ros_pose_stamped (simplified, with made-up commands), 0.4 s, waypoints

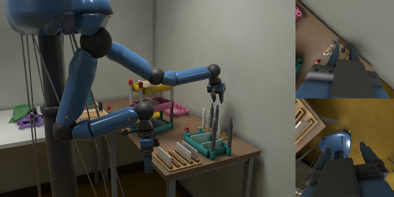R 263 -249 97, 7 -1 -100, -17 -99 0, 94. L 770 246 201, 34 37 -87, 73 -68 -1, 34. Base. Camera 109 -1200 636, 15 95 -27, 99 -16 -1
right_pose: {position: {x: 0.2630, y: -0.2486, z: 0.0971}, orientation: {x: 0.996, y: -0.086, z: 0.035, w: 0.003}}
right_gripper: {position: 0.0940}
left_pose: {position: {x: 0.7705, y: 0.2462, z: 0.2009}, orientation: {x: -0.886, y: -0.385, z: -0.237, w: 0.106}}
left_gripper: {position: 0.0343}
base: {forward: 0.0000, left: 0.0000, turn_left: 0.000}

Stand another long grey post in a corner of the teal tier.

right_pose: {position: {x: 0.2630, y: -0.2484, z: 0.0972}, orientation: {x: 0.996, y: -0.086, z: 0.035, w: 0.003}}
left_pose: {position: {x: 0.7711, y: 0.2469, z: 0.1574}, orientation: {x: -0.883, y: -0.389, z: -0.240, w: 0.104}}
